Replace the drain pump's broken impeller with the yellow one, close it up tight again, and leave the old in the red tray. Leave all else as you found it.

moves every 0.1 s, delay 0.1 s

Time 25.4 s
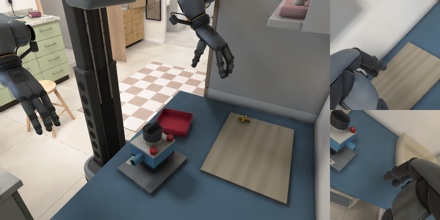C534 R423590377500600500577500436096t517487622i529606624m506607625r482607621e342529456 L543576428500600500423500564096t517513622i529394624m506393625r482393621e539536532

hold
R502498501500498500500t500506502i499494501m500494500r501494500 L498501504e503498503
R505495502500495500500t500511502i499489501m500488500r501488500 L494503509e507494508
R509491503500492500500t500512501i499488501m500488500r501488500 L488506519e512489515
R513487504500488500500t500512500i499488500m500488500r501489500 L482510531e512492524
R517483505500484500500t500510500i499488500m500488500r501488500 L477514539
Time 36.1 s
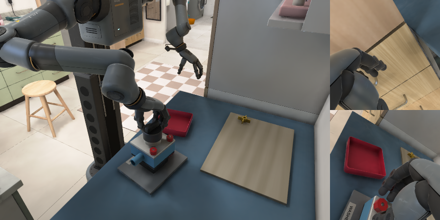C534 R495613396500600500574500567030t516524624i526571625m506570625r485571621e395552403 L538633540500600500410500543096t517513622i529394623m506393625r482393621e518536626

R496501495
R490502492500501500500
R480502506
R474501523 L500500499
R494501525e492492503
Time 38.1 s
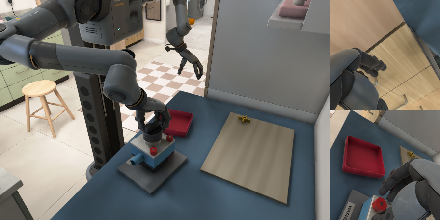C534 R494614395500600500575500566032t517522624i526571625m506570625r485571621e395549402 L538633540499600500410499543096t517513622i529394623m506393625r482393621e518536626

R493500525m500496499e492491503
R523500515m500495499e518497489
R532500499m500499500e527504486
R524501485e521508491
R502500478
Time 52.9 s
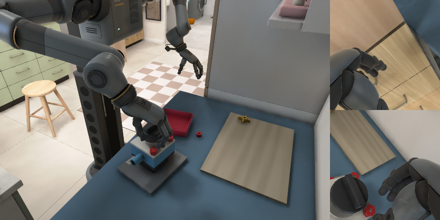C534 R498607371500600500599500489031t516523623i526571625m506571624r485571621e394532402 L538633540500600500410500543096t517513622i529394623m506393625r482393621e518536626

R502523500
R509514502
R515507503 L500500501
R511502492500500500500
R499500481t501502500
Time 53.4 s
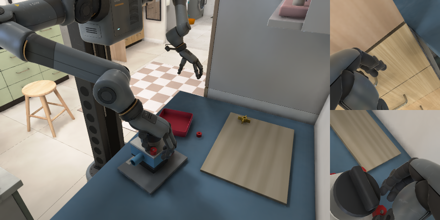C534 R502613371500600500599500489036t516518624i526571625m506571624r485571621e397537400 L538633540500600500410500543096t517513622i529394623m506393625r482393621e518536626

R483500486t500506500e493487502
R473501500t500505500e486473507 Le500500500
R481500519t500501500e488473507
R498499531
R513500519i499493499
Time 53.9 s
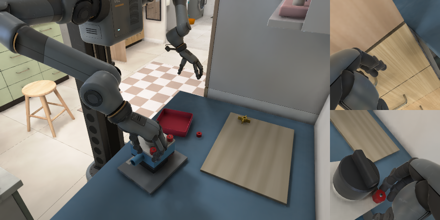C534 R495614371501600500599499489034t517523624i526577626m506572625r485571621e394531402 L538633540499600500410499543096t517513622i529394623m506393625r482393621e518536626

R523500500i500495499e512522492
R521499484i500499500m500496500e511531494 L500500499
R508501477m500499500 L500500498
R489500479
R475499493t499506499
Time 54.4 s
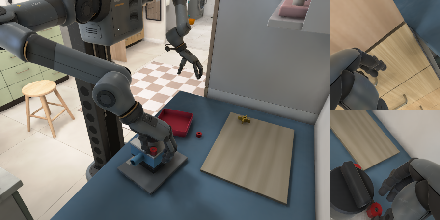C534 R501613367500600500599500489034t517520624i526570625m506570625r485571621e398538400 L538633540500600500410500543096t517513622i529394623m506393625r482393621e518536626

R477500514t500502500
R492499530 L499500502
R508501527e504488499
R519500507i499493499e513506493
R523499491i500498499m500495499e512527492
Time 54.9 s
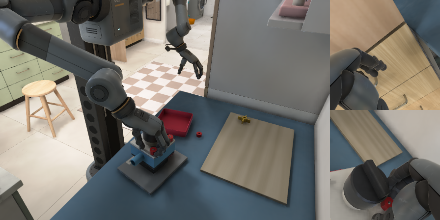C534 R497614374500600500599500489033t517523624i526571625m506573625r485571621e395528402 L538633540500600500410500543096t517513622i529394623m506393625r482393621e518536626

R514500481 L500500499
R500501477i500501500
R483500485
R474500502t499504499e484481508 Le500500501
R483500521t500501500e483488509
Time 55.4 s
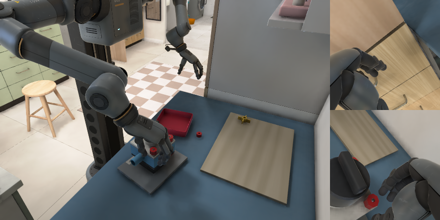C534 R497614366500600500599500489032t517522624i526571625m506570625r485571621e397535400 L538633540499600500410499543096t517513622i529394623m506393625r482393621e518536626

R498499530e491495505
R514500517i499493499e507505496
R525501499e515523492 Le500499501
R520500482e514526493
R504501476e507514497
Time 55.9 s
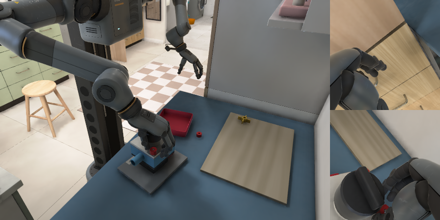C534 R502614372500600500599500489033t517521624i526570624m506571625r485571621e396535401 L538633541500600500410500543096t517513622i529394623m506393625r482393621e518536626

R486499482e495495502
R474499497t499505499
R479500517
R495499531t500501500 L499500502
R512500523t500499500
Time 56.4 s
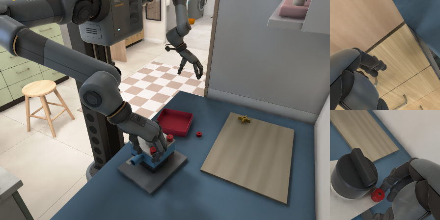C534 R495614370501600500599499489034t517524623i526577625m506570625r485571621e393533402 L538633540500600500410499543096t517513622i529394623m506393625r482393621e518536626

R524500503t500499500i499494499m500497499e515516491
R521499485i500499500m500496499e514527493 L500500500
R508501476m500499500e509518496
R490500480e498499501
R475499493t499506499e487481506 Le500500501
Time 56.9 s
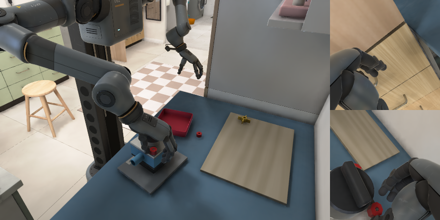C534 R501614367500600500599500489034t517520624i526570624m506570625r485571621e398539400 L538633540500600500410500543096t517513622i529394623m506393625r482393621e518536626

R477500513t500502500
R492499530
R509500526
R522500506i499492499e514513492
R524500489i500498500e515527493
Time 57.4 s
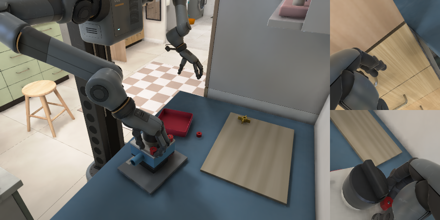C534 R497614374500600500599500489032t517523624i526571625m506573625r485571621e394531402 L538633540500600500410500543096t517513622i529394623m506393625r482393621e518536626

R512500478
R493500478i500501500
R478500490t498506499
R475500509 L500500501
R488499527t500501500
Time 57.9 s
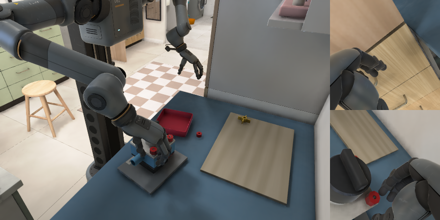C534 R496614367500600500599500489031t517523624i526570625m506570625r485571621e396536401 L538633540499600500410499543096t517513622i529394623m506393625r482393621e518536626

R505500529
R519500510i499492499e513506493
R524500493
R515499479i500499500e512523494 L500500499
R499501477
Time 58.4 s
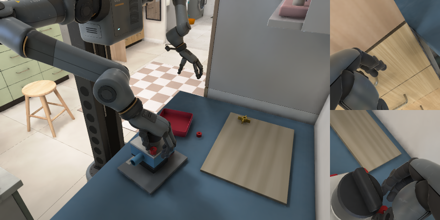C534 R502613372500600500599500489034t518520624i526570624m506570625r485571621e397535400 L538633541500600500410500543096t517513622i529394623m506393625r482393621e518536626

R482499486i500501500
R474500503
R483500522
R500499530
R514500517i499492499
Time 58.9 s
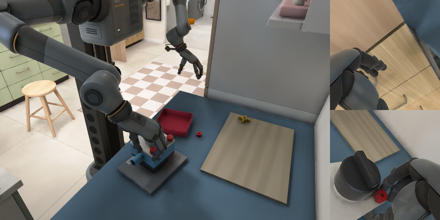C534 R495613371501600500599499489035t517523624i526576625m506572625r485571621e394531402 L538633540499600500410499543096t517513622i529394623m506393625r482393621e518536626

R524501499e515520491 L500500501
R520499483i500499500m500497499e511529494 L500500500
R506501476e507520497
R487500481e496497501
R475499496t498506499m500501500e487477507
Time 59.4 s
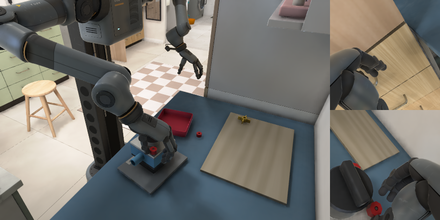C534 R501613367500600500599500489033t517521624i526570624m506570624r485571621e398538400 L538633540500600500410500543096t517513622i529394623m506393625r482393621e518536626

R479500515t499501499e488472507
R494498530e493480505
R509501525t500499500
R519501506i499494499e512512493
R522499489i500499500m500495499e511529492
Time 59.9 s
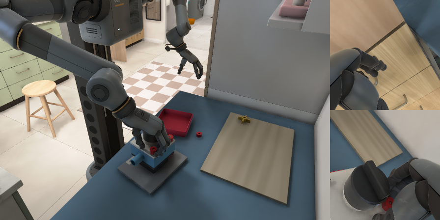C534 R499613374500600500599500489032t516523623i526570624m506572625r485571621e396530401 L538633541500600500410500543096t517513622i529394623m506393625r482393621e518536626

R513500480e509525495
R498501477m500499500
R482499487t499506499
R474500504t500504500e482483509
R484500523t500501500e483492509
